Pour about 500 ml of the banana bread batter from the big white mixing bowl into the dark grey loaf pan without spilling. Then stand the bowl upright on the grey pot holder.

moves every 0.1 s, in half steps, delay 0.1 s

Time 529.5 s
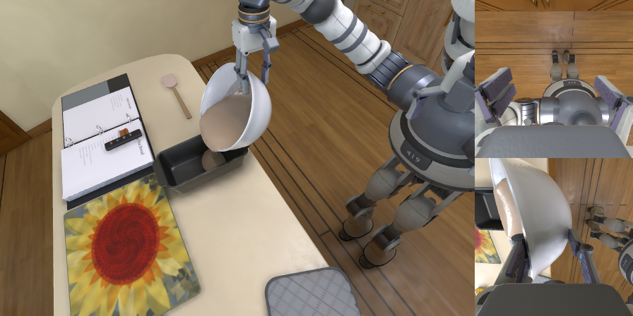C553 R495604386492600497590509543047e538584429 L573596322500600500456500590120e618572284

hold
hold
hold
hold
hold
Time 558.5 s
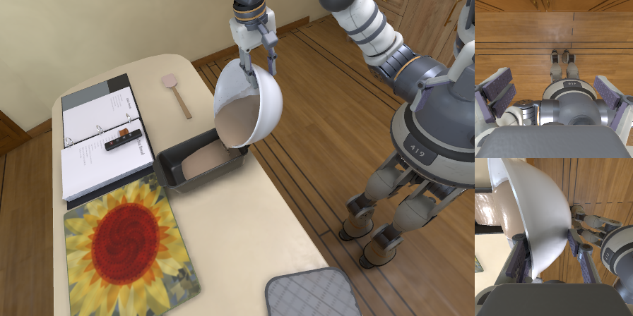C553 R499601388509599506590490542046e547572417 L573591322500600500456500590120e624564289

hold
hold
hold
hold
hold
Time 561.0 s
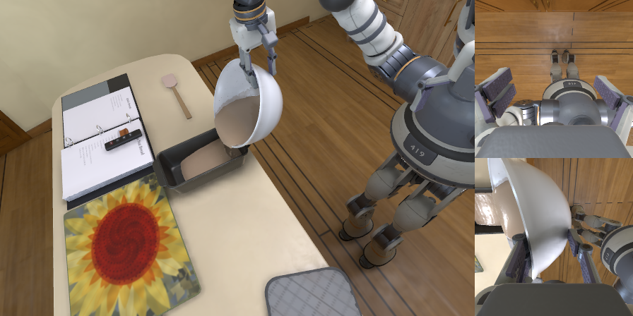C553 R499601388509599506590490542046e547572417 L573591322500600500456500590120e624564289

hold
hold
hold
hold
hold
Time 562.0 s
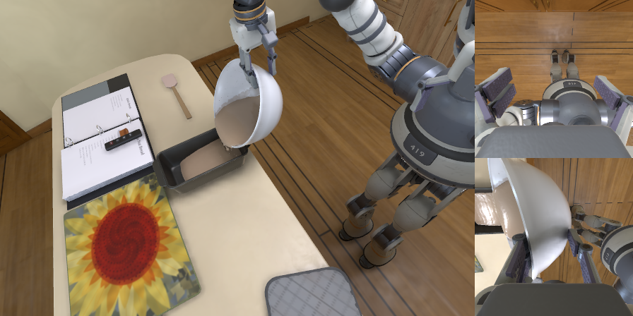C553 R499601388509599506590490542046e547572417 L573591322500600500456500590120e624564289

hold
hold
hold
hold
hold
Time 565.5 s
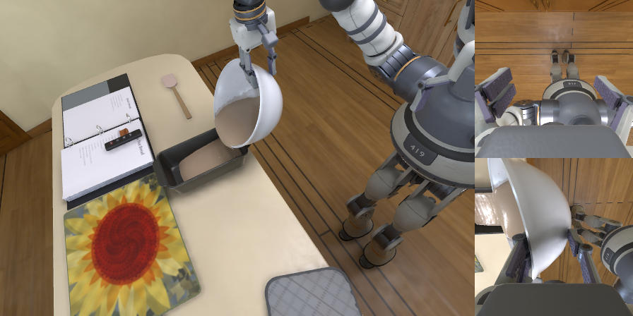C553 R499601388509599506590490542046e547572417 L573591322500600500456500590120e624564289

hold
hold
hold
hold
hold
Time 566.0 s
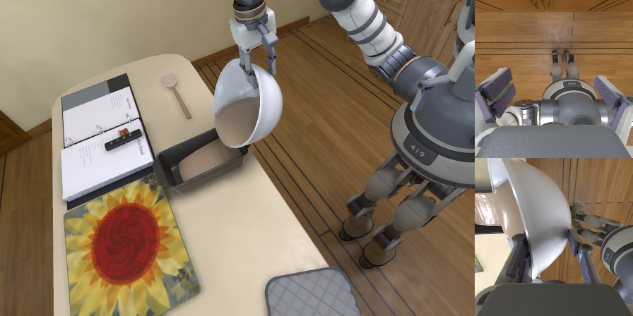C553 R499601388509599506590490542046e547572417 L573591322500600500456500590120e624564289

hold
hold
hold
hold
hold
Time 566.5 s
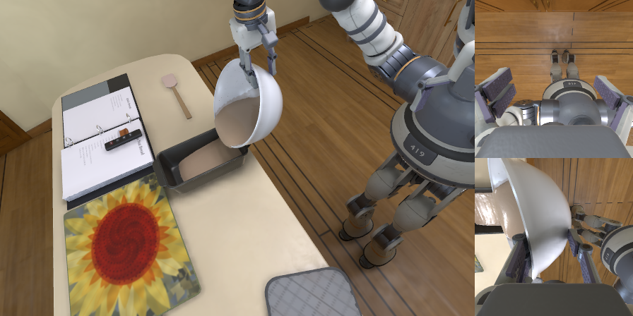C553 R499601388509599506590490542046e547572417 L573591322500600500456500590120e624564289

hold
hold
hold
hold
hold
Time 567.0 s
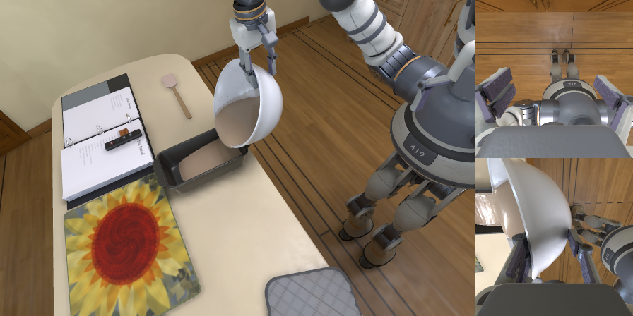C553 R499601388509599506590490542046e547572417 L573591322500600500456500590120e624564289

hold
hold
hold
hold
hold
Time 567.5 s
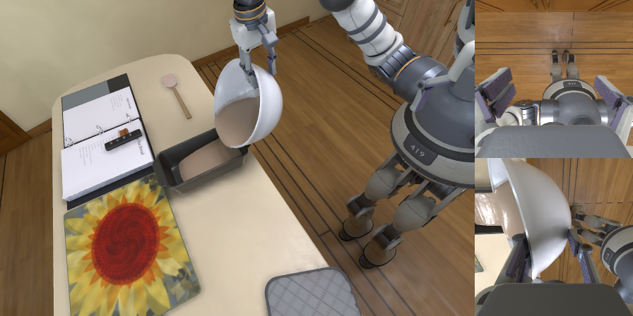C553 R499601388509599506590490542046e547572417 L573591322500600500456500590120e624564289

hold
hold
hold
hold
hold
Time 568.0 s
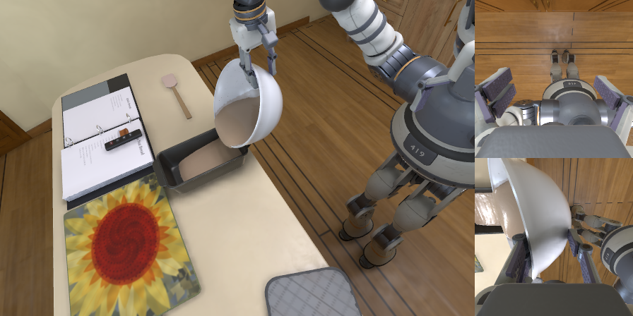C553 R499601388509599506590490542046e547572417 L573591322500600500456500590120e624564289

hold
hold
hold
hold
hold
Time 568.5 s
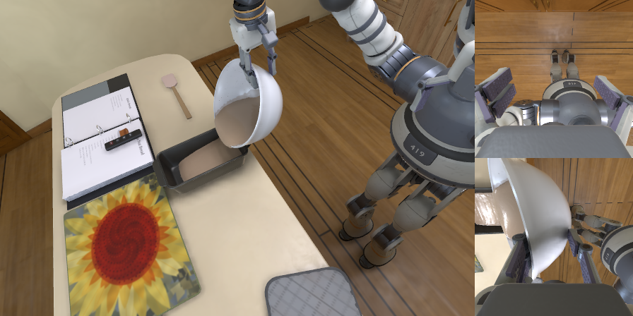C553 R499601388509599506590490542046e547572417 L573591322500600500456500590120e624564289

hold
hold
hold
hold
hold
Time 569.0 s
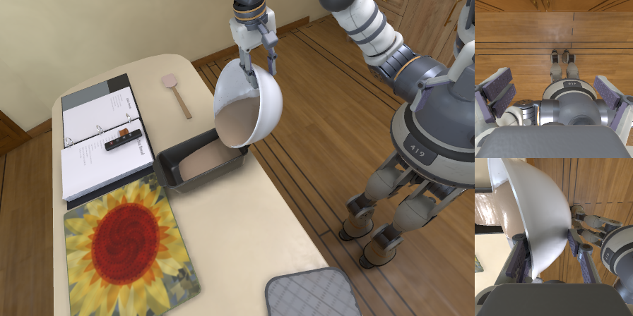C553 R499601388509599506590490542046e547572417 L573591322500600500456500590120e624564289

hold
hold
hold
hold
hold
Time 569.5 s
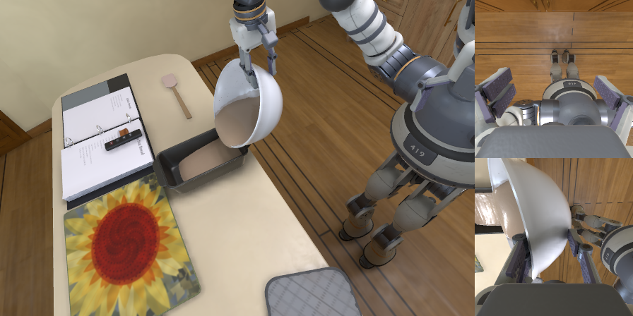C553 R499601388509599506590490542046e547572417 L573591322500600500456500590120e624564289

hold
hold
hold
hold
hold
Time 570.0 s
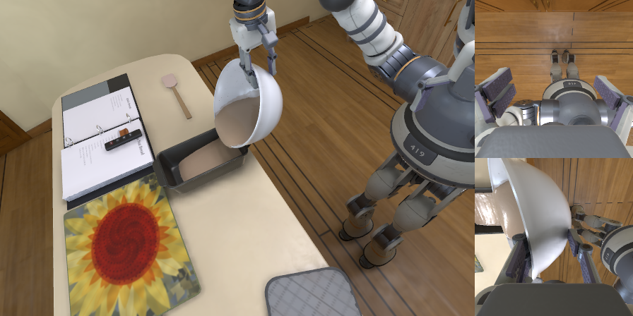C553 R499601388509599506590490542046e547572417 L573591322500600500456500590120e624564289

hold
hold
hold
hold
hold
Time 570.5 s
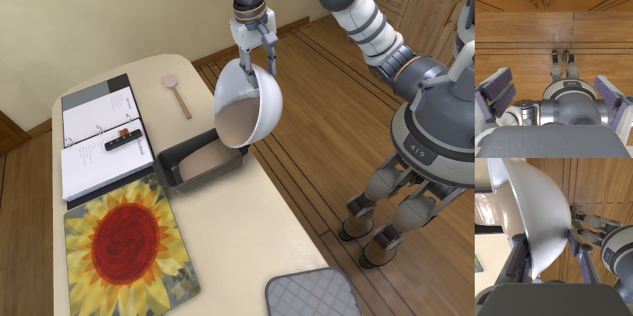C553 R499601388509599506590490542046e547572417 L573591322500600500456500590120e624564289

hold
hold
hold
hold
hold
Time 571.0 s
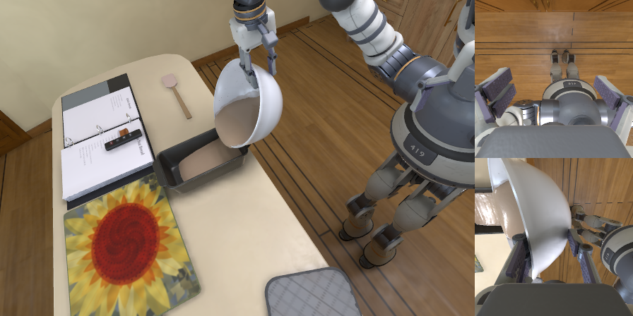C553 R499601388509599506590490542046e547572417 L573591322500600500456500590120e624564289

hold
hold
hold
hold
hold
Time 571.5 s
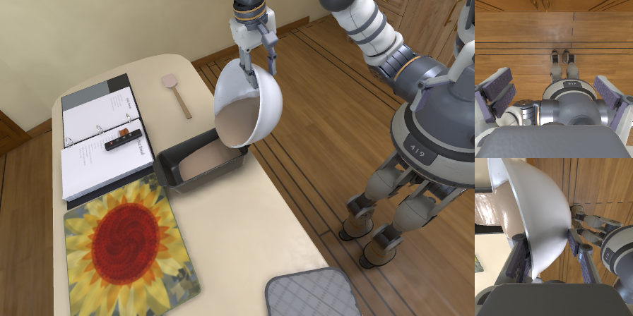C553 R499601388509599506590490542046e547572417 L573591322500600500456500590120e624564289

hold
hold
hold
hold
hold
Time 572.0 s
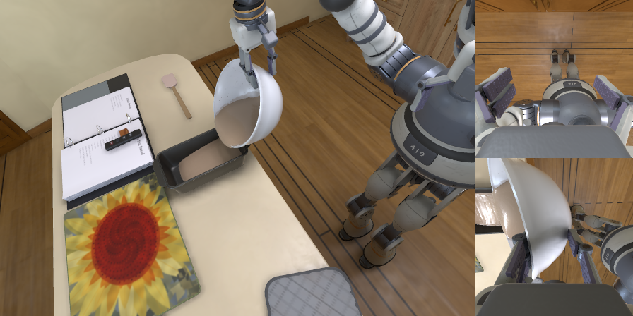C553 R499601388509599506590490542046e547572417 L573591322500600500456500590120e624564289

hold
hold
hold
hold
hold
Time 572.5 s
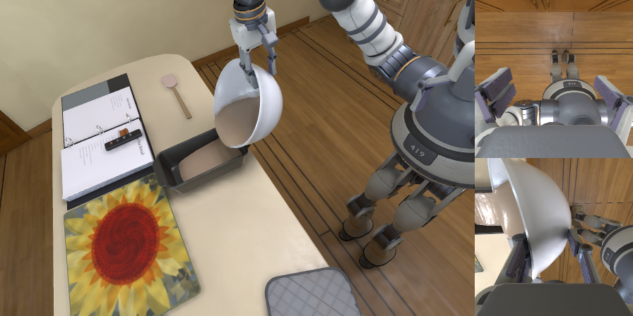C553 R499601388509599506590490542046e547572417 L573591322500600500456500590120e624564289

hold
hold
hold
hold
hold
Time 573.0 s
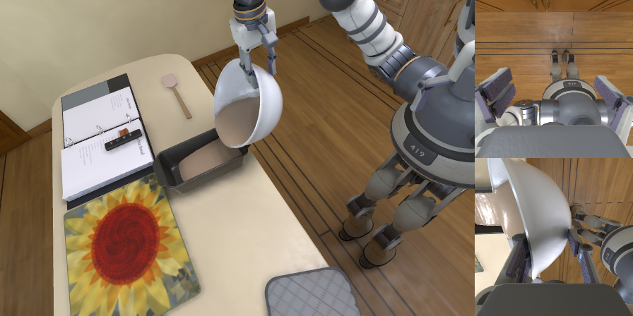C553 R499601388509599506590490542046e547572417 L573591322500600500456500590120e624564289

hold
hold
hold
hold
hold
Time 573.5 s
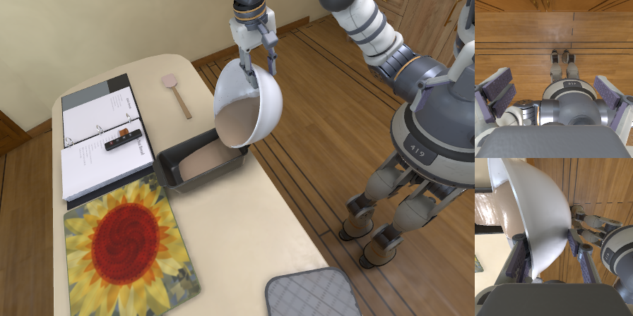C553 R499601388509599506590490542046e547572417 L573591322500600500456500590120e624564289

hold
hold
hold
hold
hold
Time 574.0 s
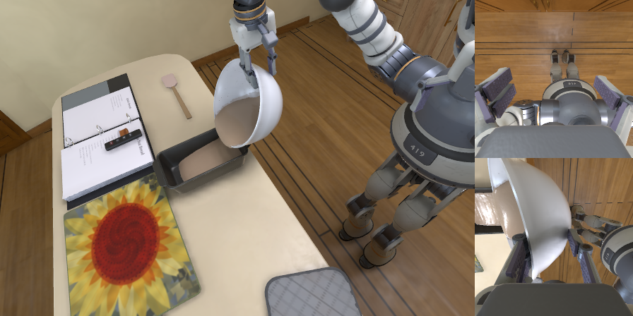C553 R499601388509599506590490542046e547572417 L573591322500600500456500590120e624564289

hold
hold
hold
hold
hold
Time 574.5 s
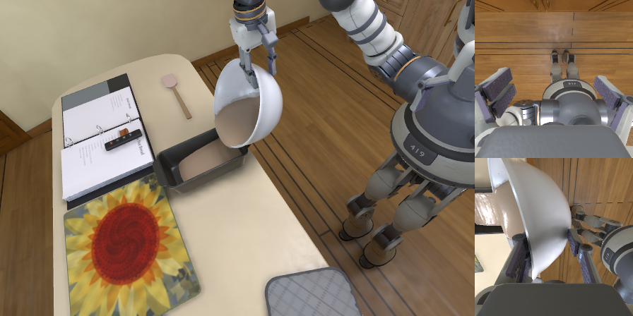C553 R499601388509599506590490542046e547572417 L573591322500600500456500590120e624564289

hold
hold
hold
hold
hold
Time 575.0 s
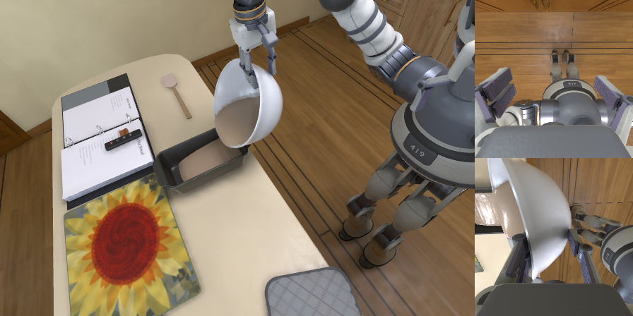C553 R499601388509599506590490542046e547572417 L573591322500600500456500590120e624564289

hold
hold
hold
hold
hold
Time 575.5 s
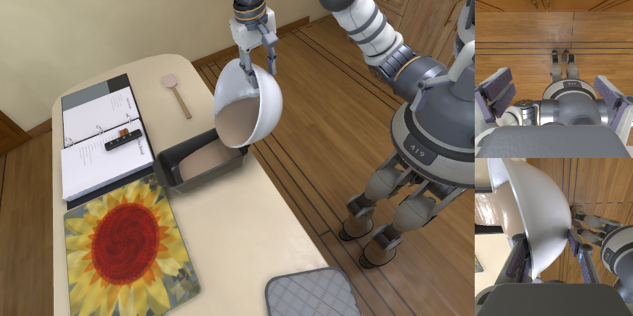C553 R499601388509599506590490542046e547572417 L573591322500600500456500590120e624564289

hold
hold
hold
hold
hold
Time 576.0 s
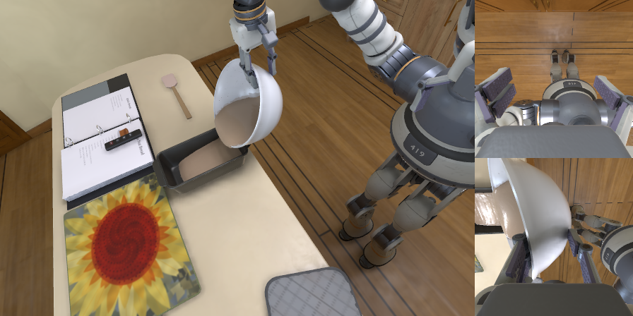C553 R499601388509599506590490542046e547572417 L573591322500600500456500590120e624564289

hold
hold
hold
hold
hold
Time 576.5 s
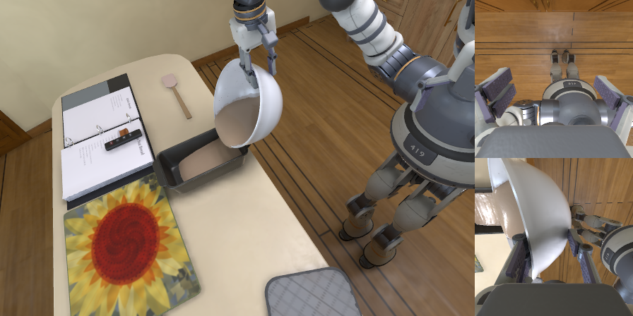C553 R499601388509599506590490542046e547572417 L573591322500600500456500590120e624564289

hold
hold
hold
hold
hold
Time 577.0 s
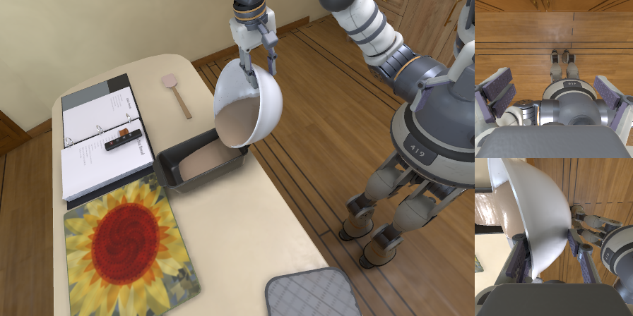C553 R499601388509599506590490542046e547572417 L573591322500600500456500590120e624564289

hold
hold
hold
hold
hold
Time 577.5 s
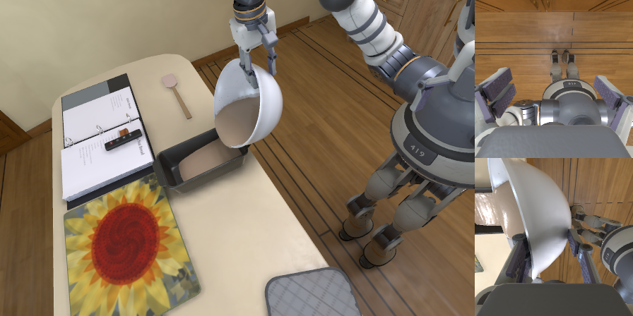C553 R499601388509599506590490542046e547572417 L573591322500600500456500590120e624564289

hold
hold
hold
hold
hold
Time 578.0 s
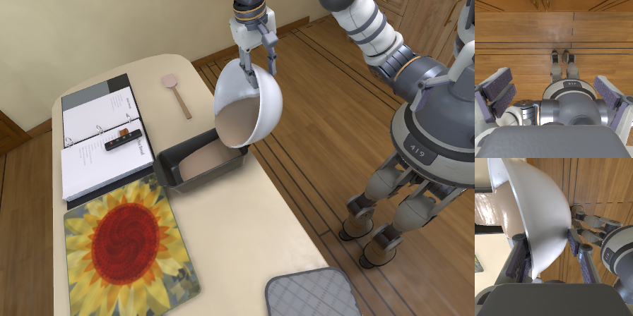C553 R499601388509599506590490542046e547572417 L573591322500600500456500590120e624564289

hold
hold
hold
hold
hold
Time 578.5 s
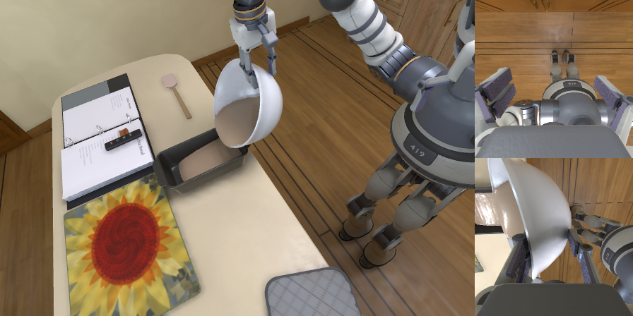C553 R499601388509599506590490542046e547572417 L573591322500600500456500590120e624564289

hold
hold
hold
hold
hold
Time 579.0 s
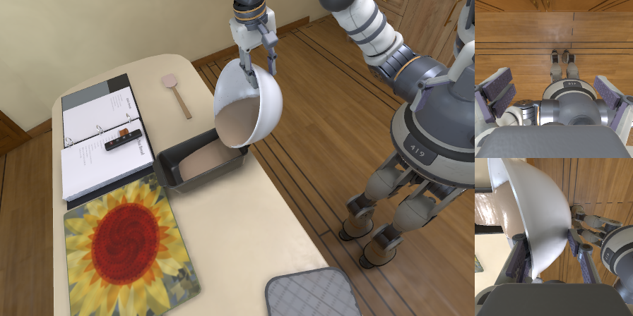C553 R499601388509599506590490542046e547572417 L573591322500600500456500590120e624564289

hold
hold
hold
hold
hold
